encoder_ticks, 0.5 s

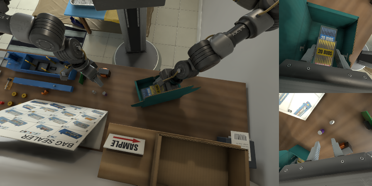R joints 103 36 -105 124 -67 -9 38, 493 -183 872, 25 18 -95, -63 -72 -30, 36. L joints 96 33 -112 105 -42 4 -97, 533 114 818, 9 -46 -88, -98 -19 0, 59. Torso joints 640. Base. Camera 718 28 1456, -26 -1 -97, 6 100 -3
3224,2463,852,3461,1288,1945,2481,36,3143,2422,768,3245,1567,2092,945,59,640,0,0,2048

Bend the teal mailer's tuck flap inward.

3224,2463,852,3461,1288,1945,2481,36,3135,2422,767,3245,1571,2083,942,71,640,0,0,2048
